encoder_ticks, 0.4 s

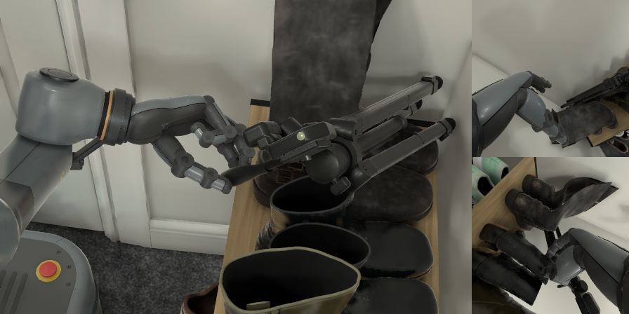R joints 50 29 -108 93 -32 -79 44, 507 -10 212, 81 -49 -32, 49 87 -6, 15, tips 17 29 123, 25 60 125, 6 61 124, -14 42 56. L joints 34 13 -2 119 10 -115 17, 565 222 516, 0 0 -100, -100 0 0, 96, tips 17 13 122, 29 -106 124, 6 -107 125, -18 -107 121. Torso joints 712. Camera 567 -536 944, -6 60 -80, 99 14 3
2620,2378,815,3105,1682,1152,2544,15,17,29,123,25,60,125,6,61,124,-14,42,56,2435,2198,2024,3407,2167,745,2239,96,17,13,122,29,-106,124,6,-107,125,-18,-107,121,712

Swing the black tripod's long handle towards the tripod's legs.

2631,2401,763,3037,1477,1212,2778,0,20,59,111,24,44,118,6,47,117,-13,42,56,2437,2198,2024,3407,2167,743,2239,96,17,13,122,29,-106,124,6,-107,125,-18,-107,121,711
